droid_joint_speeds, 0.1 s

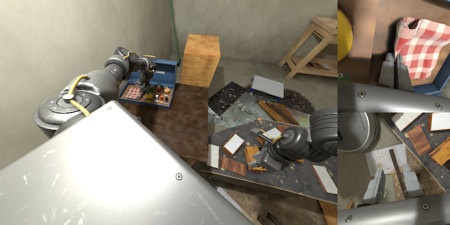R joints 108 18 -122 123 -59 1 -79, 424 -149 215, 0 0 -100, 100 -1 0, 31. L joints 73 49 -119 45 -63 1 -57, 460 681 35, -18 33 -92, -46 80 38, 3. Torso joints 834. Head 42 55. Camera 104 49 719, 43 38 -82, 67 -74 0

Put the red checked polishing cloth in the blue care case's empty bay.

[0.00, 0.00, 0.00, 0.00, 0.00, 0.00, 0.00, 0.72, -0.04, -0.06, -0.02, -0.15, 0.00, 0.11, -0.07, 0.94, 0.000, 0.00, 0.00]
